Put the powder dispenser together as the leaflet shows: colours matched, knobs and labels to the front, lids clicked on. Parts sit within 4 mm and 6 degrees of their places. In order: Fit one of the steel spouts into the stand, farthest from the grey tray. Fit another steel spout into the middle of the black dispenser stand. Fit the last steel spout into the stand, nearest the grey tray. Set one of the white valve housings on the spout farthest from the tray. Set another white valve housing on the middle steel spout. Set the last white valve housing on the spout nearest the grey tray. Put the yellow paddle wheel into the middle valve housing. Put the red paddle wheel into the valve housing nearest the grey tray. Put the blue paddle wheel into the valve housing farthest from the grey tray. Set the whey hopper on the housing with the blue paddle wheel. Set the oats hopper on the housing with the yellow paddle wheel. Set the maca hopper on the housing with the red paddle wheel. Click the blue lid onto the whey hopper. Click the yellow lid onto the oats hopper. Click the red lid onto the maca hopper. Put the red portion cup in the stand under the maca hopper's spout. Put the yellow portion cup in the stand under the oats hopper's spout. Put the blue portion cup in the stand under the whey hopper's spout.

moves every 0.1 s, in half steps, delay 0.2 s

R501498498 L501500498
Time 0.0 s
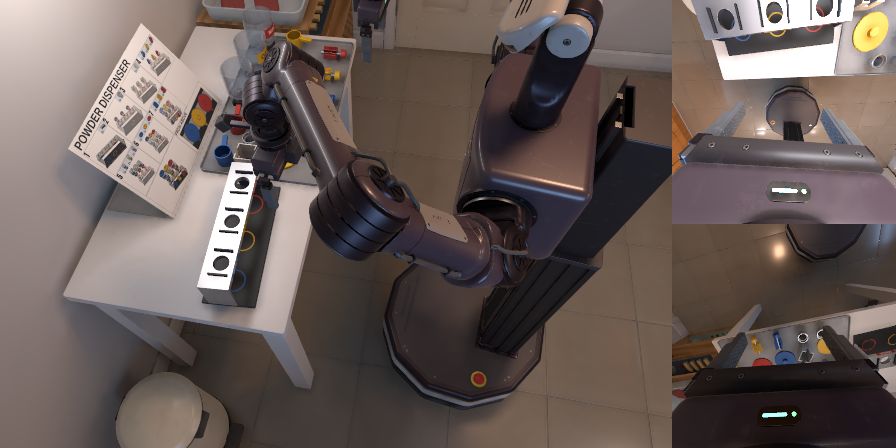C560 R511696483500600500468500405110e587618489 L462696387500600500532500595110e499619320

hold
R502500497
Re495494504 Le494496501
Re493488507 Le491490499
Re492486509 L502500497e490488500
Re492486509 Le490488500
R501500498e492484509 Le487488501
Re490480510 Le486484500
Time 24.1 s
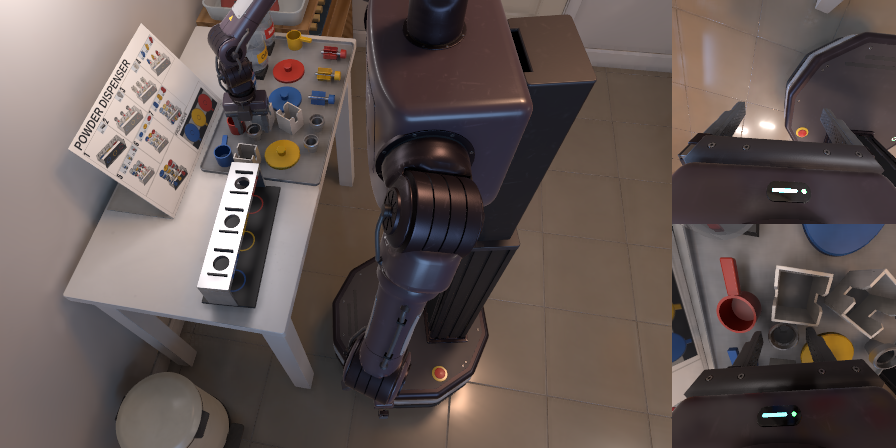C560 R427757474500600500600500502054e476636497 L509839311500600500499500600110e503695295

R501498498499500502490
R503496499500500500490
R501490498500500500490
R501480498
R501462496
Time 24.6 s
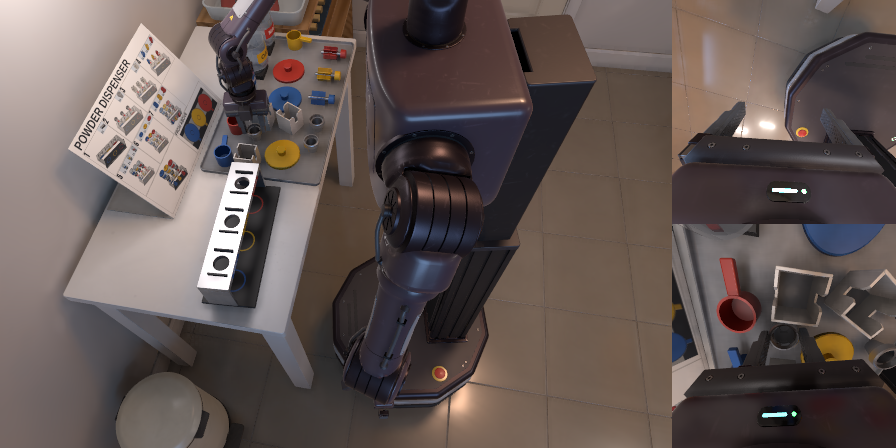C560 R427757474500600499600500502043e477636498 L509839311500600500499500600110e503695295

R501446491
R501432477501502498500
R501424460501504498500
R499426438
R497434423500504500500e476478486
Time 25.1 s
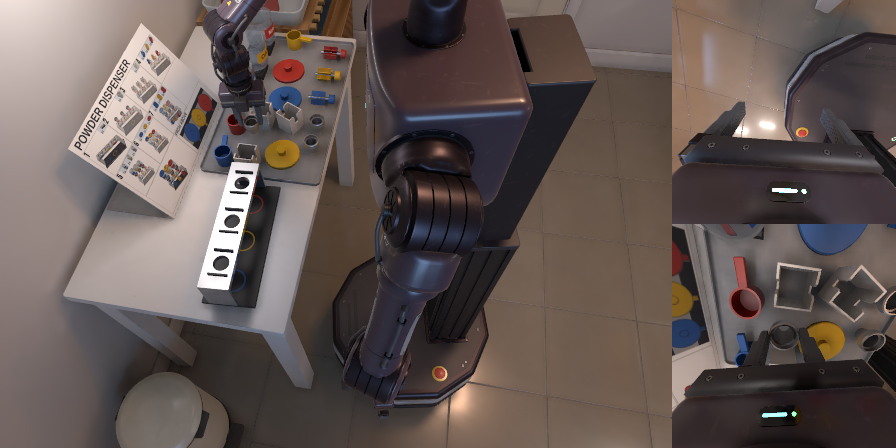C560 R427743471500600500600500501043e480631501 L509839311500600500499500600110e503695295

R495448412e462480474
R497460406500504500500
R496466403
R497470401500502500500
R497474401500504500500
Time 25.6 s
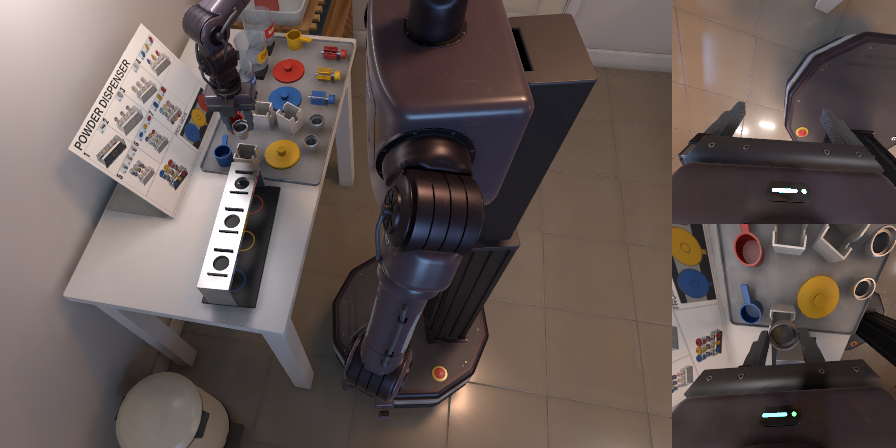C560 R426728448500600500600500498043e471627494 L509839311500600500499500600110e504695296

R496478400500504500500e444494440
R496480400498504499500e446494434
R496484400e449500429
R497488398500502500500e451502420
R497490398500504500500e454492415
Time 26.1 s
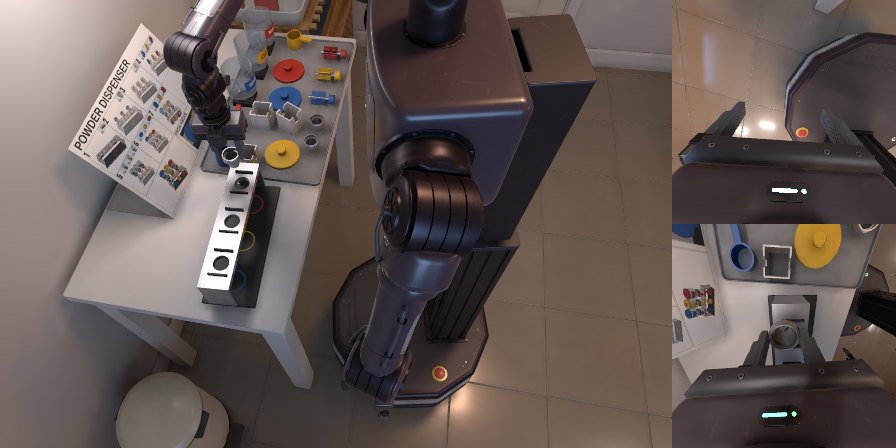C560 R424722420500600500600500494043e456626477 L509839311500600500499500600110e503695295

R497494398499504502500e460484410
R496496400499504502500e467496410
R497500401e473504411
R497504401500502500500e480492399
R495508405500504500500e486496401
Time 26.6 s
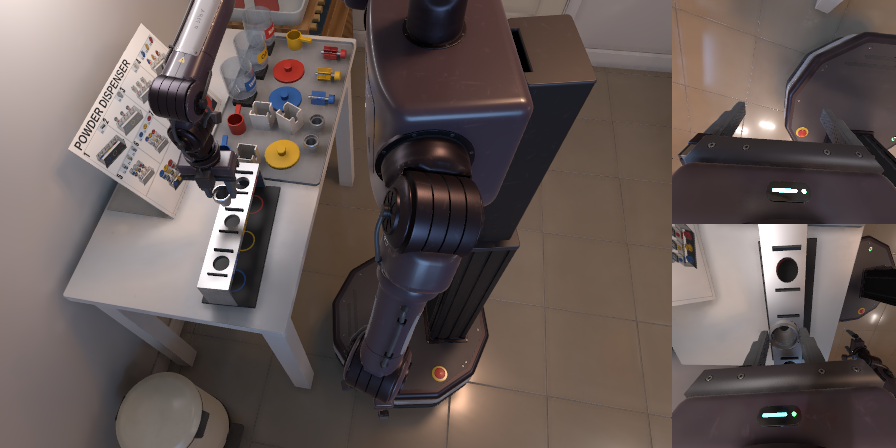C560 R422721391500600500600500491043e446624453 L509839311500600500499500600110e504695295

R495510412499504502500e495508409
R499512427e499516427
R500514447499502502500
R500514468
R500512486
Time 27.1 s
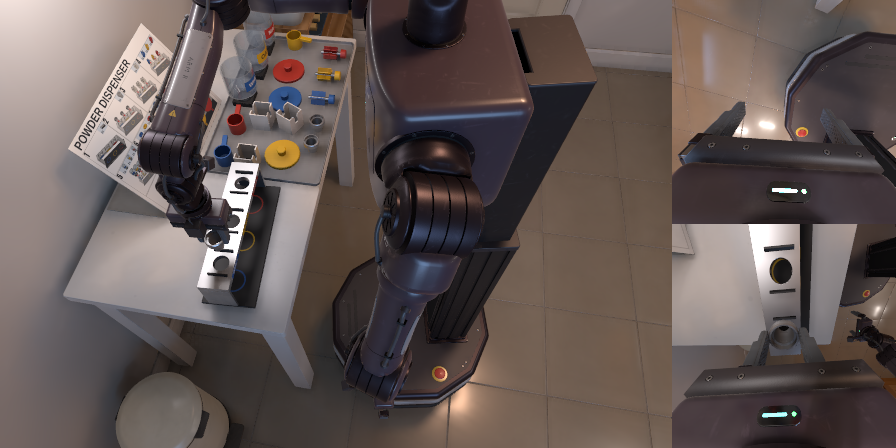C560 R421724367500600500599500488043e444626430 L509839311500600500499500600110e504695296

R502508497
hold
hold
hold
hold
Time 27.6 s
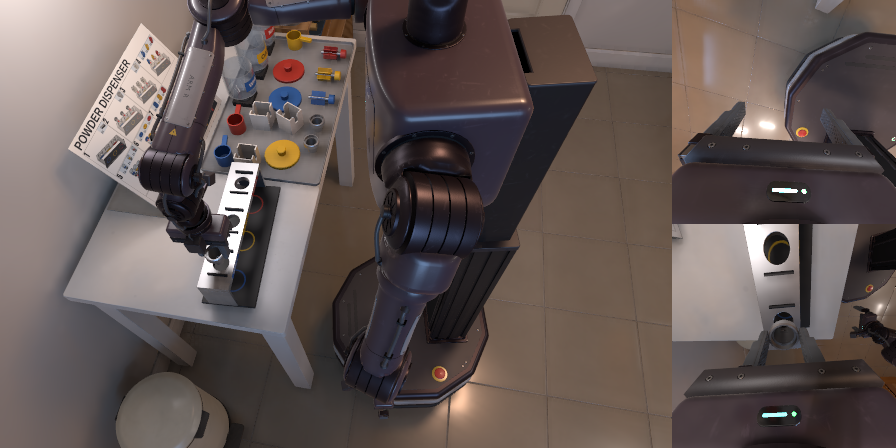C560 R421727363500600500599500488043e444628427 L509839311500600500499500600110e504695296

hold
R501498503
hold
R502498504
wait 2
R502506501
R502516501498502499500
R502524501
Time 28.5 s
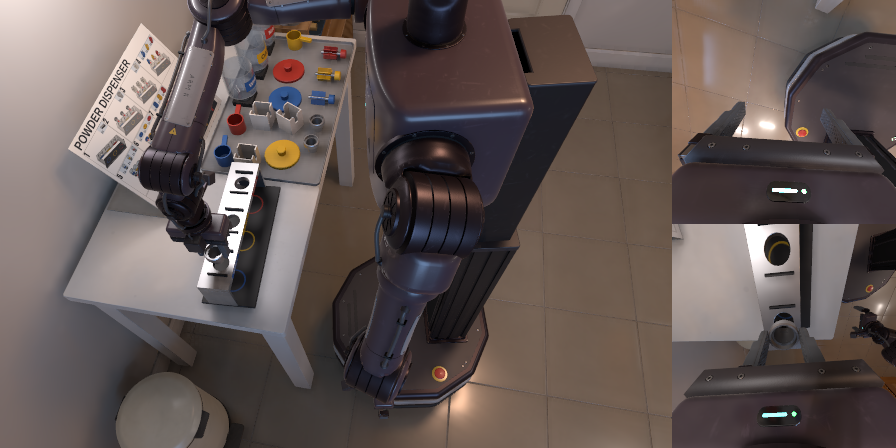C560 R421727364500600500599500488043e444628427 L509839311500600500499500600110e504695296

R503530502
R503532502
R502530501
R502524501
R503518502
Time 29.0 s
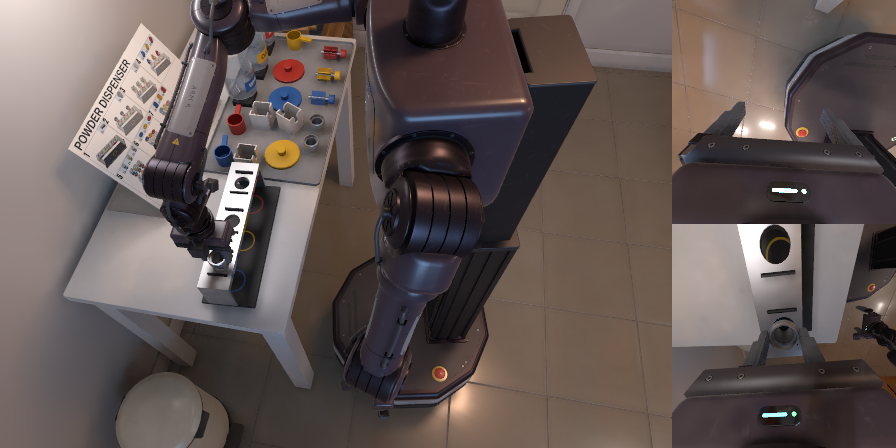C560 R421735364501600499599499487043e445633426 L509839311500600500499500600110e504695296

R503510502
hold
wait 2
R502498501500500500518
hold
hold
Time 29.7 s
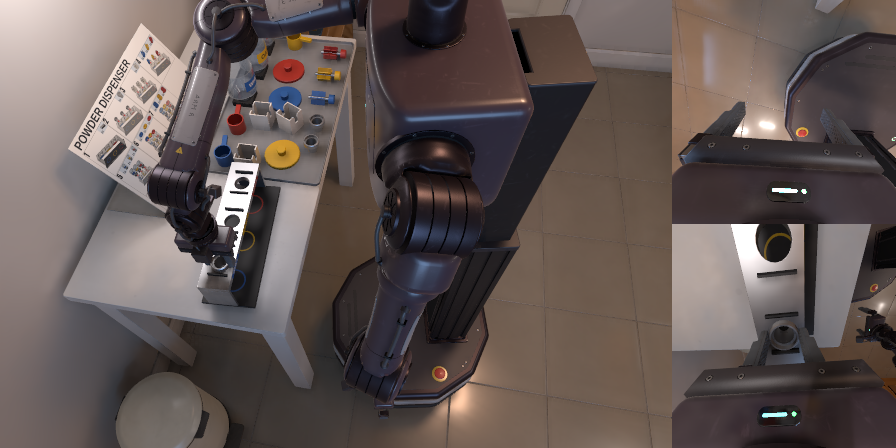C560 R421738363500600499599499487043e445635425 L509839311500600500499500600110e504695296

hold
hold
hold
hold
hold
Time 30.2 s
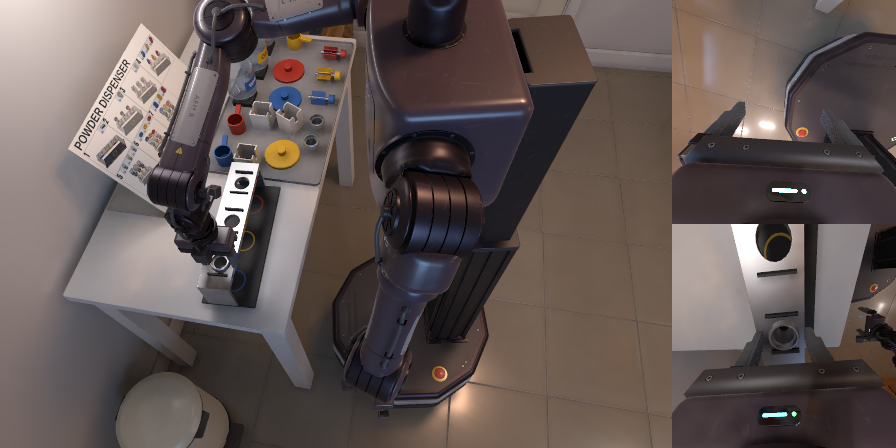C560 R421738363501600499599499487061e445635425 L509839311500600500499500600110e504695296

R502494504
R502484504
R506474512
R514466526
R524464550500498500493e493472553
R532468573500496500500e497468575
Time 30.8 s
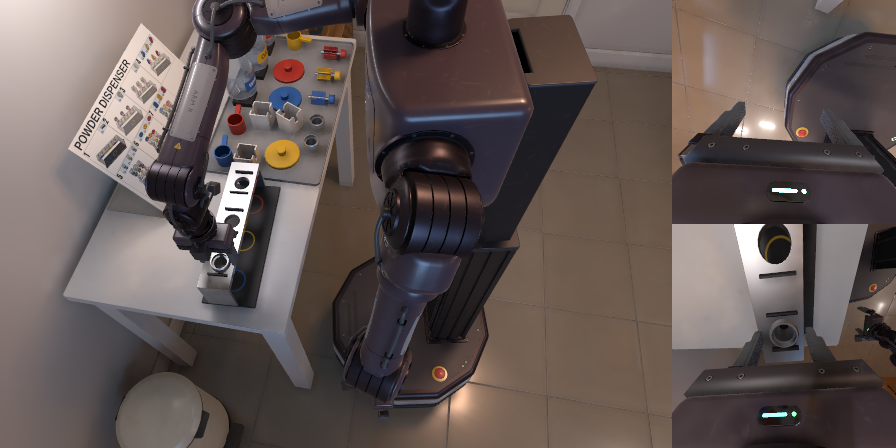C560 R421734365500600499599499487061e444632430 L509839311500600500499500600110e504695296

R540478590500496500500e503476592
R542486597e511482593
R544492598500496500500
R545496597
R542498597501496498500
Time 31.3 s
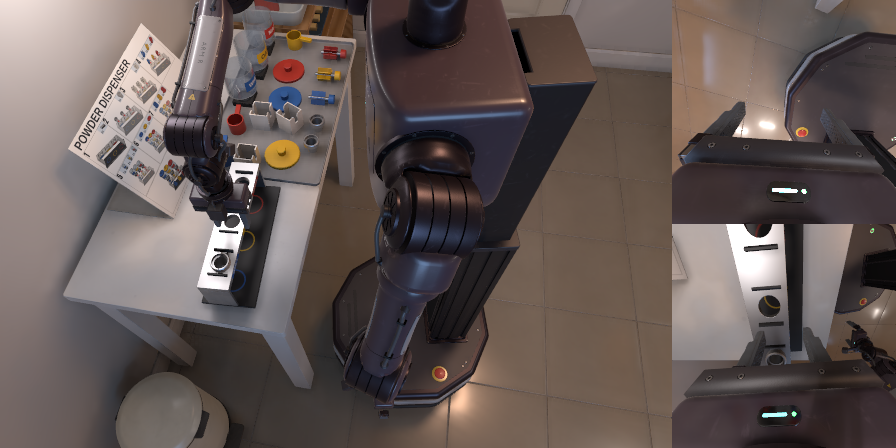C560 R431728387500600499599500489054e446625455 L509839311500600500499500600110e504695295

R544502598501496498500
R544504598e544488584
R542506597500496500500
R542510597
R545514597500496500500
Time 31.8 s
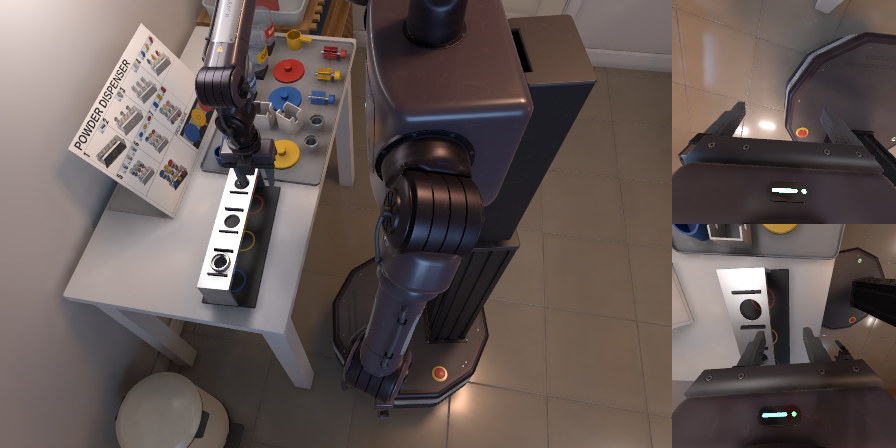C560 R443728414500600499600500493054e459623480 L509839311500600500499500600110e504695296

R544516595500496500500e583520581
R542518594503496499500e591526572
R544520595503496499500e601526565
R543522593500496500500e611522557
R541526592e613520544
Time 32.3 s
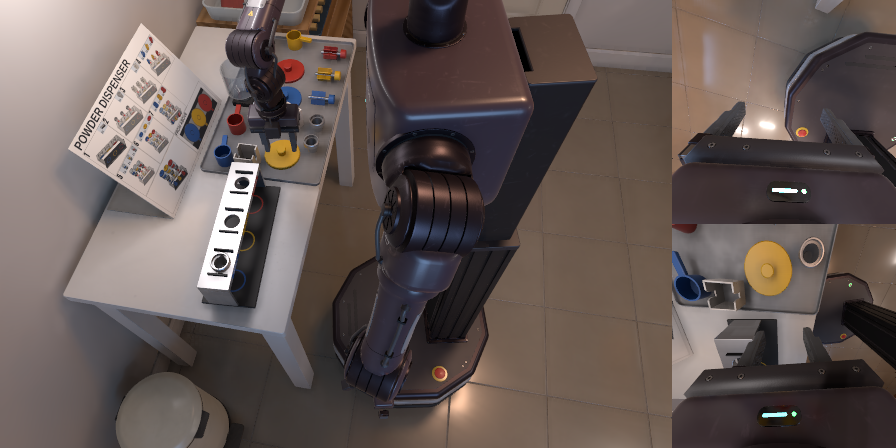C560 R454733441500600500600500497054e484628503 L509839311500600500499500600110e504695296

R542528594502498501500
R541530592502496501500
R538532587500496500500
R536532575500496500500
R527528560
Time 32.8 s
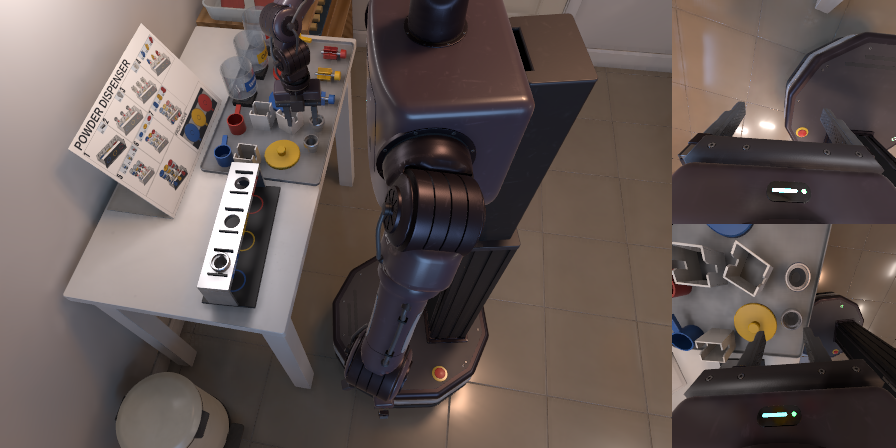C560 R466741467500600499600500500054e513630511 L509839311500600500499500600110e504695296

R521524541502498501500
R511520522
R506512509
hold
hold
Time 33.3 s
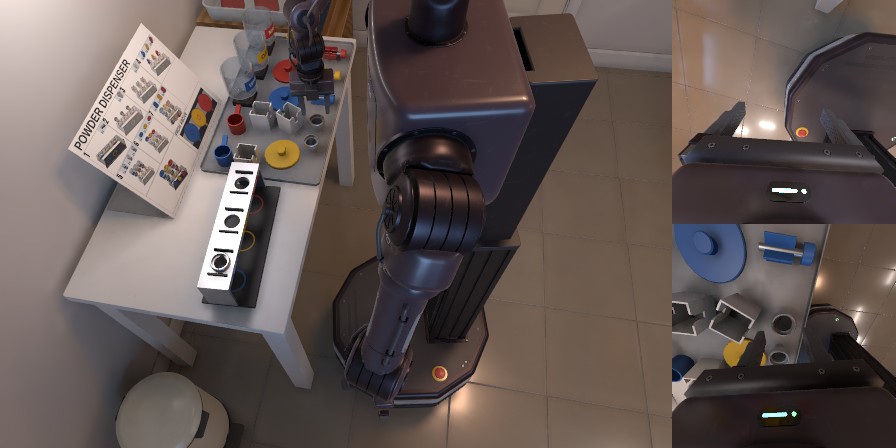C560 R471748480499600500600501502054e519630511 L509839311500600500499500600110e504695296

hold
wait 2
R502498494
R500498493
hold
hold
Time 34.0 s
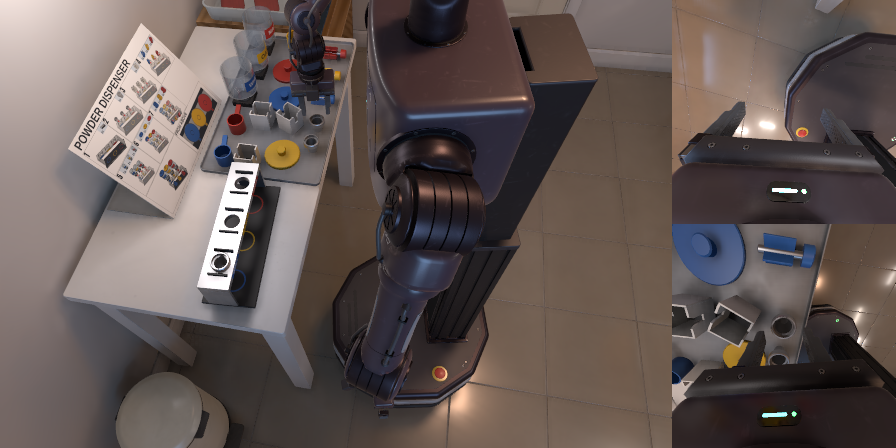C560 R471748480499600500600501502054e519630511 L509839311500600500499500600110e504695296

R503506499
R502516501501500498500
R502528501
R502536501
R503530499
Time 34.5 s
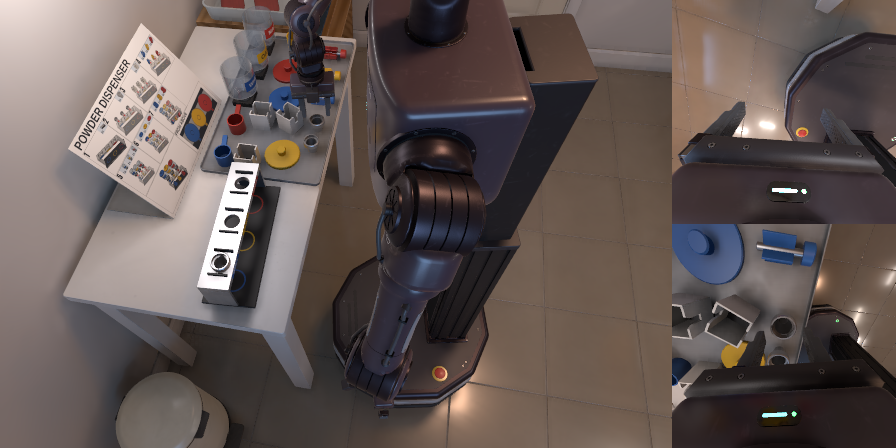C560 R471751480500600500600500502054e515631511 L509839311500600500499500600110e504695296

R501518498
R501508498
hold
hold
R501498498500498500460
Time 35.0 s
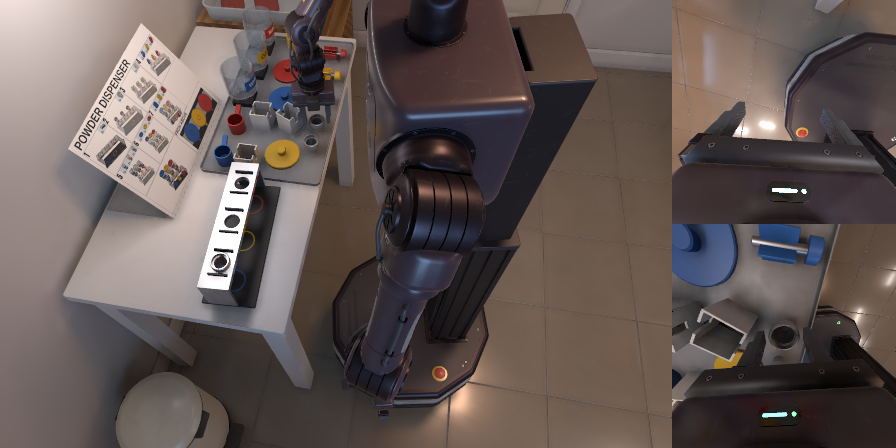C560 R471757480500600500600500502054e511632511 L509839311500600500499500600110e504695296

R501498498500498500460
R501498498500500500460
hold
R501498498500500500460
R501498498500500500490
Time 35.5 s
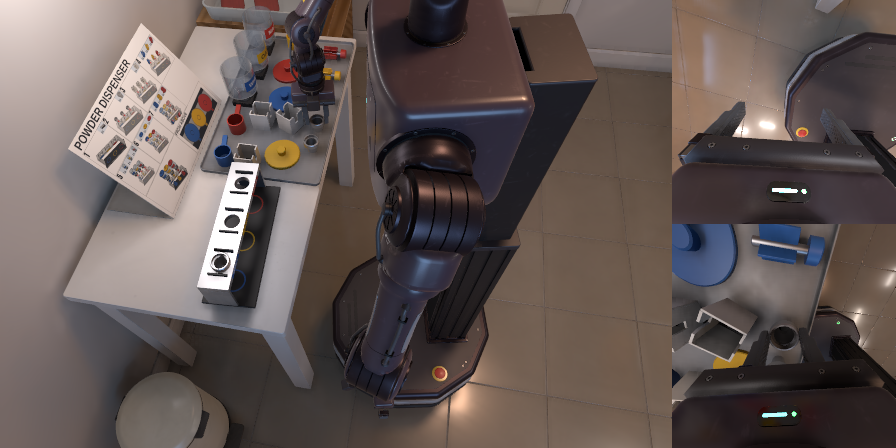C560 R471757480501600500600499503042e511632511 L509839311500600500499500600110e504695296

R501496498500500500490
R501490498500500500490
R501480498
R499464494
R496450485500502500500
R487440469500504500500
R478434451500504500500
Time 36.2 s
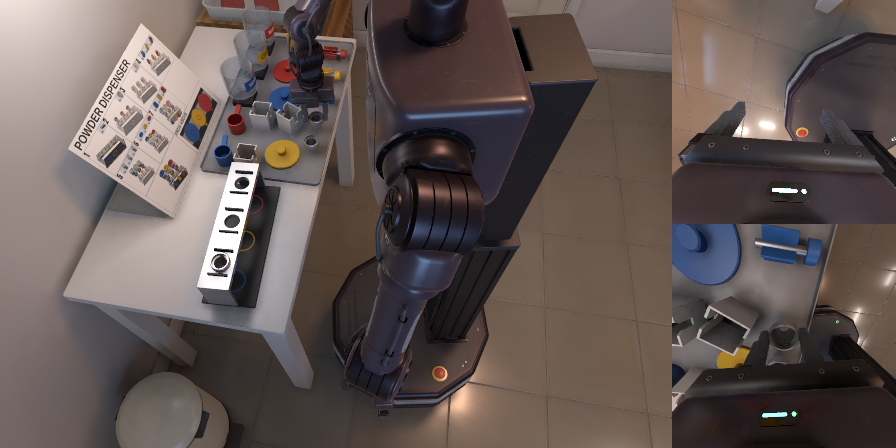C560 R471751479501600500600499503042e516631511 L509839311500600500499500600110e504695296

R468438434
R462448425501504498500
R461456420
R460460417500504500500
R458464416500504500500
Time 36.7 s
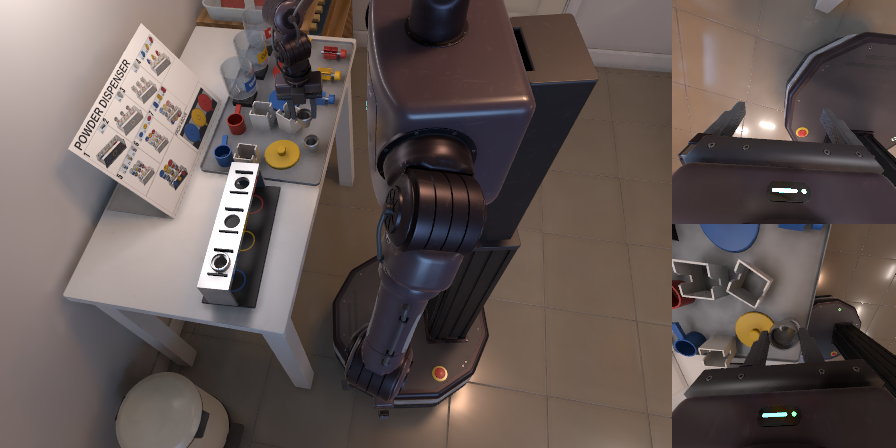C560 R462735463501600500600499499042e504631510 L509839311500600500499500600110e504695296

R458466413500504500500
R456470412500504500500
R456474412500504500500
R457478410499504502500
R457482410499504502500e414488431
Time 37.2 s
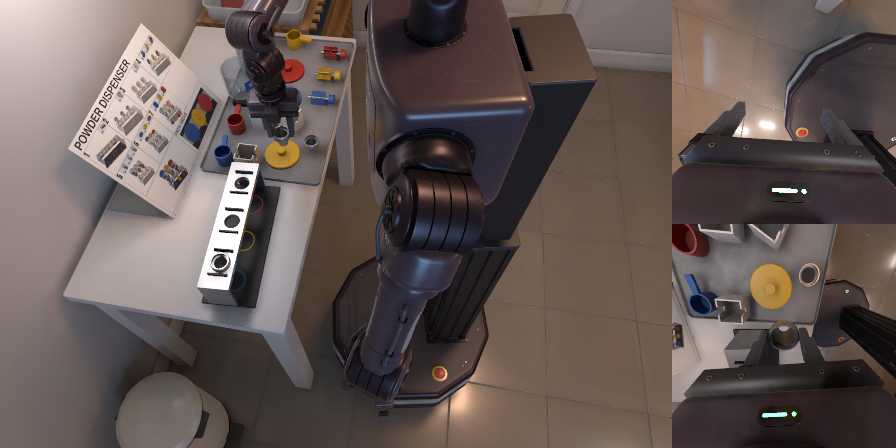C560 R450726439501600500600499495042e478631499 L509839311500600500499500600110e504695296

R456488412500504500500e413470421
R456490412500504500500e425472415
R456494412500504500500e436488417
R456498412499504502500e448500413
R458502416499504502500
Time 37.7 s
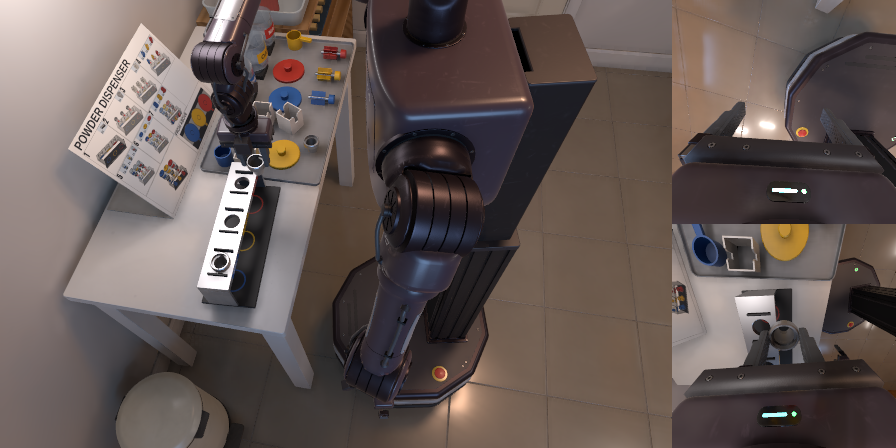C560 R437723414501600500600499491042e456627477 L509839311500600500499500600110e504695296

R462504421
R468508434499502502500
R475512451499504502500
R486512471
R496510488
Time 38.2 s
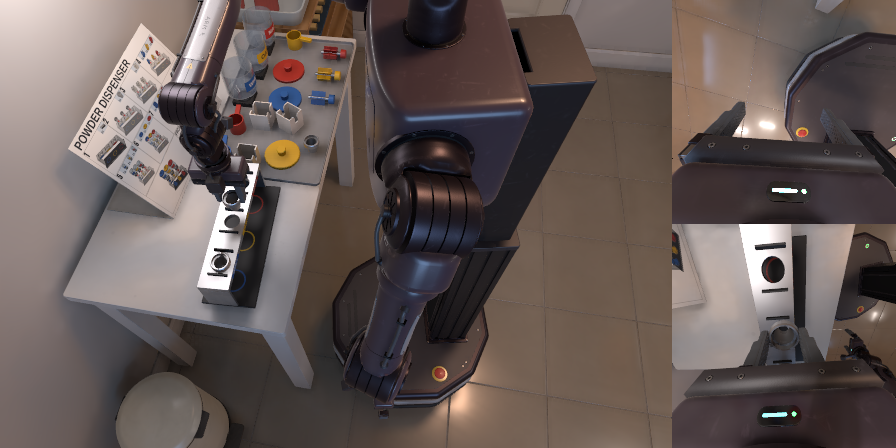C560 R426725393500600500599500488042e447630457 L509839311500600500499500600110e504695296

R499506497
R501502503500500500500
hold
hold
hold
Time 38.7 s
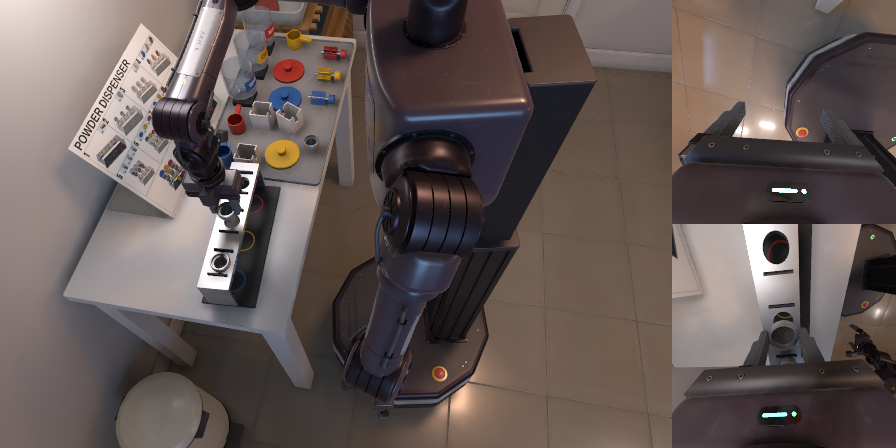C560 R424727390500600500599500487042e446631455 L509839311500600500499500600110e504695296

hold
hold
R504498505
hold
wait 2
R500508500
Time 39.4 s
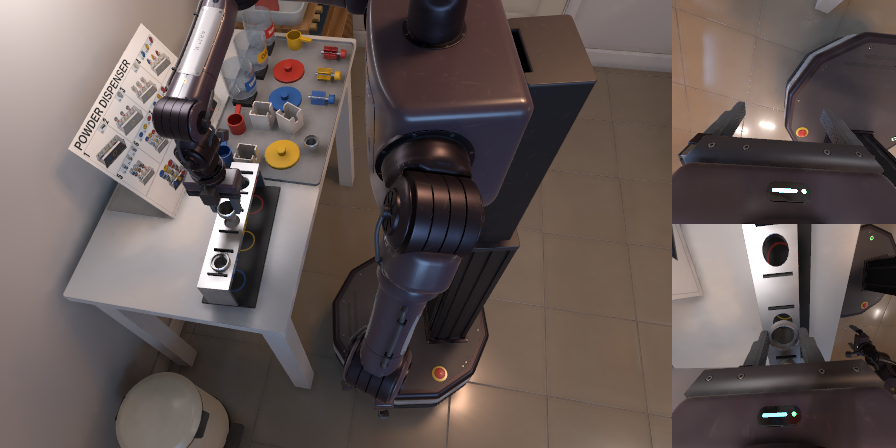C560 R425727391500600500599500487042e446631455 L509839311500600500499500600110e504695296

R499516502
R499524502
R502530501
R502532501499502502500
R502530501
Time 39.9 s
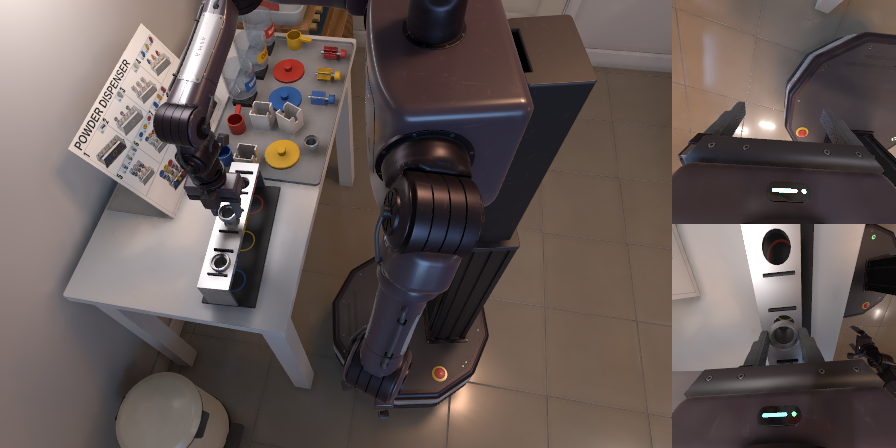C560 R424732390501600500599499487042e446634454 L509839311500600500499500600110e504695296

R502524501
R502518501
hold
R503500502
R503500502
